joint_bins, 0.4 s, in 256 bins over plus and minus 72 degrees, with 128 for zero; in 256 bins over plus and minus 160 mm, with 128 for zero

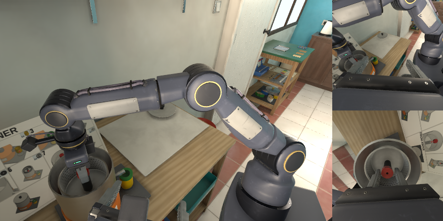R joints -29 60 -11 46 -9 82 162, 597 9 218, 0 0 -100, 69 -73 0, 40. L joints 3 -2 -2 115 46 70 65, 363 104 369, 12 -88 -46, -99 -6 -14, 110. Torso joints 505. Base. Camera 303 266 689, 19 -79 -59, -96 -27 5

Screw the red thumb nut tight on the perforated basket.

129 128 131 127 125 129 111 94 128 128 128 128 128 128 128 255 128 128 128 128
